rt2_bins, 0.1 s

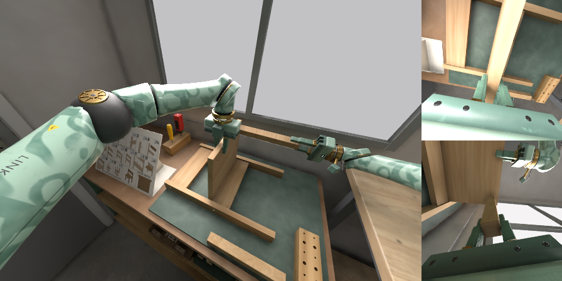R 633 -299 261, 41 91 1, -29 12 95, 32. L 561 -8 274, -1 1 -100, -41 -91 0, 20. Base. Head 3 36. Camera 158 5 608, 80 5 -59, 6 -100 0

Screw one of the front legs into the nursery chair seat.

0 128 128 128 146 167 128 205 128 128 128 128 128 128 255 128 128 128 128 128
